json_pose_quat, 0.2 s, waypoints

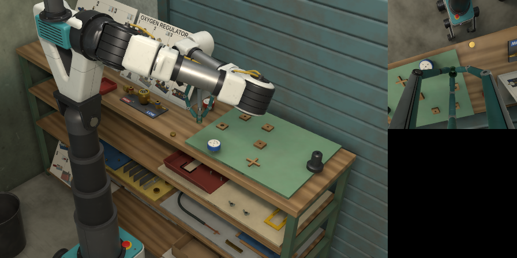R 382 -196 963, 0 0 -100, 75 66 0, 18, tips 0 -13 199, 13 8 199, -16 9 199. Base. Camera -761 -1120 1971, 62 52 -59, 64 -77 1
{"arm": {"position": [0.382, -0.196, 0.963], "rotation": [0.000, 0.413, 0.911, 0.000], "gripper": 0.018, "thumb": [0.000, -0.013, 0.199], "index": [0.013, 0.008, 0.199], "middle": [-0.016, 0.009, 0.199]}, "base": [0.000, 0.000, 0.000]}

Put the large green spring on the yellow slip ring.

{"arm": {"position": [0.391, -0.127, 0.970], "rotation": [0.000, 0.412, 0.911, 0.001], "gripper": 0.003, "thumb": [0.000, -0.005, 0.196], "index": [-0.001, 0.001, 0.194], "middle": [-0.002, 0.001, 0.194]}}
